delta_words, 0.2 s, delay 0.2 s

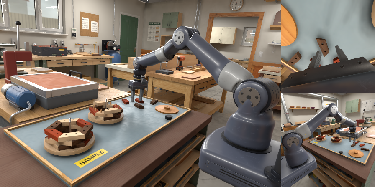R 1 346 1108, -3 100 4, -80 0 -60, 50. Base. Camera 1286, 2 27 96, 100 -7 0

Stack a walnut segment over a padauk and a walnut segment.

R right 16 down 32 away 11 tipnear 1 tipright 1 B500500500
